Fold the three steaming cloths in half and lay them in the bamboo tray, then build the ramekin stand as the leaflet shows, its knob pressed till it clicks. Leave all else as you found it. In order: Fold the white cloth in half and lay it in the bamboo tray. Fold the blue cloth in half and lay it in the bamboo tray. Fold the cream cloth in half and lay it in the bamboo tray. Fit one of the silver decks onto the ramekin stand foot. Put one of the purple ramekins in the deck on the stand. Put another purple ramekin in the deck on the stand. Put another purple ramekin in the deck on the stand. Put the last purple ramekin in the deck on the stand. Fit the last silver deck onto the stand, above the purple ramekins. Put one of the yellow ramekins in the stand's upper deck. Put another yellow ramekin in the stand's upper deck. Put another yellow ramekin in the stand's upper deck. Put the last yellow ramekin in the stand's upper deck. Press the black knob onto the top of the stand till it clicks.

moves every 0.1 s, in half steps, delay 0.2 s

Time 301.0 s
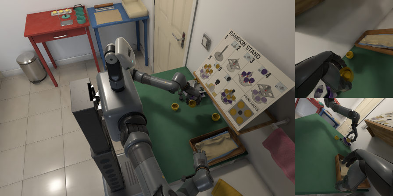C550 R564763353513597523509476597058t517510624i527584625m506584624r484584621e511660279 L573755456505599490400505502047t517486624i526423625m506422625r485429621e466730499

L507490560498506501500
L514492556498504501500
L530494548500502500500t500495500
L543496538t500494500i500503499
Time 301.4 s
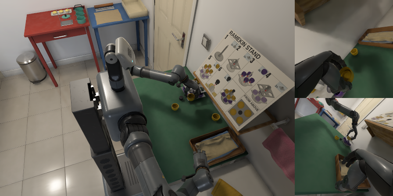C550 R565763353513597523509476597058t517510624i527584625m506584624r484584621e511660279 L573753469504599489400505507047t517486623i526423625m506422625r485429621e463724506

L552498529500496500500t500493500
L554500526500494500500t500495500
L545500526502490499500t500496500
L536500526502484499500
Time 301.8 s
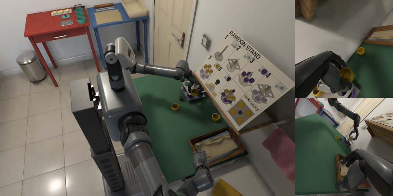C550 R565763353513597523509476597058t517510624i527584625m506584624r484584621e511660279 L582752478504599489400505507046t517485624i526423625m506422625r485429621e469721507

L526500527502478499500i500502500
L519500526501474497500
L517500527499472498500
L516502526500472500500i500503500
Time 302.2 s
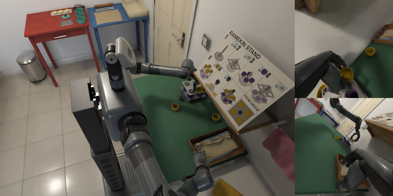C550 R565763353513597523509476597058t517510624i527584625m506584624r484584621e511660279 L590752484505599490400505496046t516485624i526423625m506422625r485429621e476721505

L516502526502472499500
L514502522502476499500
L511500517500482500500
L506498511500488500500t501497500i500502500
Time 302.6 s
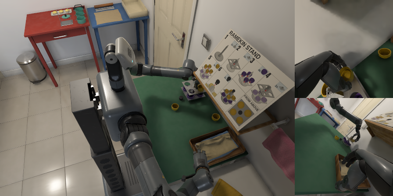C550 R565763353513597523509476597058t517510624i527584625m506584624r484584621e511660279 L594753490508599491403505476046t516485624i526423625m506422625r485429621e478723502

L503498505
hold
hold
hold
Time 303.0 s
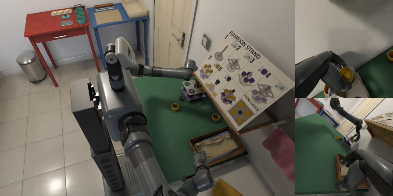C550 R565763353513597523509476597058t517510624i527584625m506584624r484584621e511660279 L595752492508599491406505466047t517485624i526423625m506422625r485429621e480723501

L500502500
L500504500
L500506500
L502508499
L500510500
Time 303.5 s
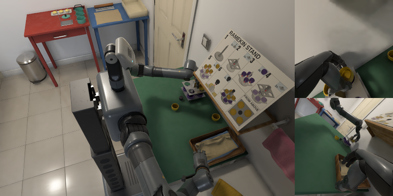C550 R565763353513597523509476597058t517510624i527584625m506584624r484584621e511660279 L596753492509599492406505467047t517485624i526423625m506422625r485429621e480723501

L501512502
L501512502
L500510500
L499508498
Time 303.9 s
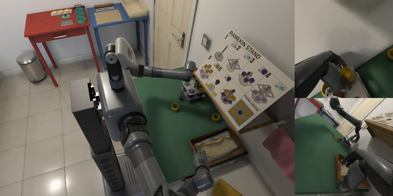C550 R565763353513597523509476597058t517510624i527584625m506584624r484584621e511660279 L596756492508599492406505467047t517485624i526423625m506422625r485429621e480724500

hold
hold
L499500503
hold
Lt499497499
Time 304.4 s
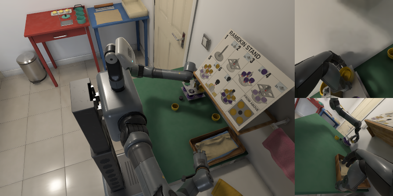C550 R565763353513597523509476597058t517510624i527584625m506584624r484584621e511660279 L596757492509599492406505467047t517485624i526423625m506422625r485429621e479724500

Lt499498500i500502500
Lt500499500i500501500m500501500
Lt501500500i500499500m500499500r500499500
Lt501501500i500498500m500498500r500498500
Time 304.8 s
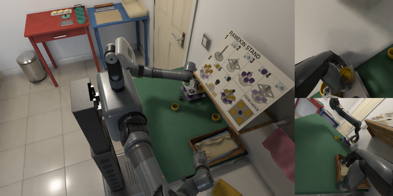C550 R565763353513597523509476597058t517510624i527584625m506584624r484584621e511660279 L596757492509599492406505467047t516485624i526423625m506422625r485429621e479724500

Lt501502500i500498500m500498500
hold
Lt500502500i500497500m500498500r500495500
Li500497500m500497500r499490500
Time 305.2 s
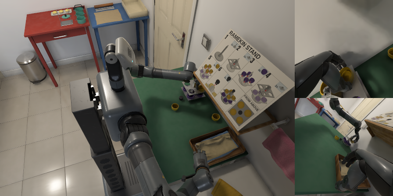C550 R565763353513597523509476597058t517510624i527584625m506584624r484584621e511660279 L596757492509599492406505467050t517487624i526421625m506420625r485428621e479724500

hold
hold
Lt500502500i500498500m500498500r500497500
Lt500503500i500497500m500497500r500497500
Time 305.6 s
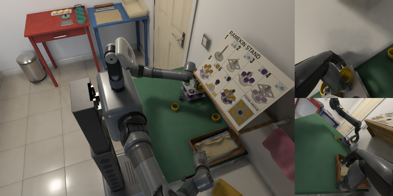C550 R565763353513597523509476597058t517510624i527584625m506584624r484584621e511660279 L596757492509599492406505467054t517488624i527418625m506418625r484419621e479724500

Lr500497500
hold
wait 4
L499492498
L499484498
